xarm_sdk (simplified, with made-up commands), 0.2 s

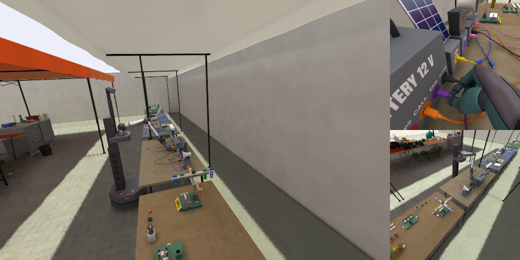R 683 -364 50, 62 3 -78, 4 -100 0, 0, tips 15 39 125, 17 56 126, 6 43 71, -10 40 63, -21 39 57. Base. Camera 387 -2406 882, 28 92 -27, 95 -31 -5
arm.set_servo_cartesian([683.4, -364.4, 49.7, -179.9, -38.7, 2.3])
arm.set_gripper_position(0)
arm.move_thumb(15.0, 39.4, 124.9)
arm.move_index(16.5, 55.7, 126.3)
arm.move_middle(6.0, 43.4, 70.9)
arm.move_ring(-9.9, 40.4, 62.8)
arm.move_little(-20.9, 39.1, 56.8)
base.move(0.0, 0.0, 0.0)

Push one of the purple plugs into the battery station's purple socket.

arm.set_servo_cartesian([690.1, -362.8, 51.1, -179.9, -38.7, 2.4])
arm.move_thumb(15.7, 47.4, 122.4)
arm.move_index(17.8, 47.4, 123.6)
arm.move_middle(6.0, 43.3, 68.5)
arm.move_ring(-9.9, 40.9, 60.1)
arm.move_little(-20.9, 39.6, 54.8)
